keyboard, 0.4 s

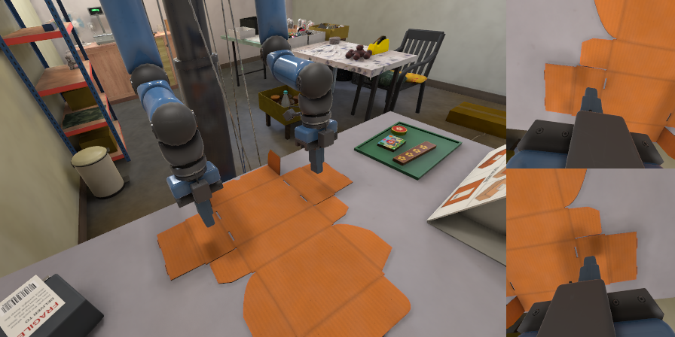R -136 404 349, 8 99 -13, -85 0 -52, 0. L 135 403 505, 7 99 -13, -88 0 -48, 0. Base. Camera 495, -5 61 79, 100 9 0

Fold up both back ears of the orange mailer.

R> a6 f35 s71 i6 q3 j4 L> d64 f36 s31 i6 e3 j3
